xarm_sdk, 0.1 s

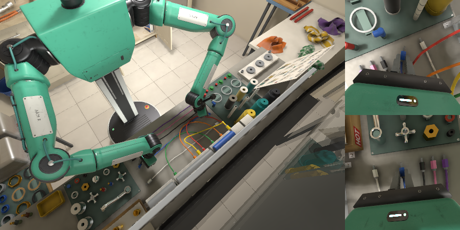R 535 -151 36, 2 -50 -87, -100 -3 0, 13. L 536 348 37, 28 41 -86, 83 -56 1, 13. Base. Camera 756 -107 923, -35 28 -89, 63 78 0
right.set_servo_cartesian([535.4, -151.0, 35.6, -179.7, -29.8, -88.6])
right.set_gripper_position(100)
left.set_servo_cartesian([536.3, 348.5, 37.4, 179.6, -30.2, 56.4])
left.set_gripper_position(100)
base.move(0.0, 0.0, 0.0)

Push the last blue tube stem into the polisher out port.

right.set_servo_cartesian([505.9, -150.1, 57.7, -179.8, -29.8, -86.3])
right.set_gripper_position(0)
left.set_servo_cartesian([506.0, 348.2, 63.5, 179.6, -30.1, 54.9])
left.set_gripper_position(0)
base.move(-0.1, 0.0, 0.0)
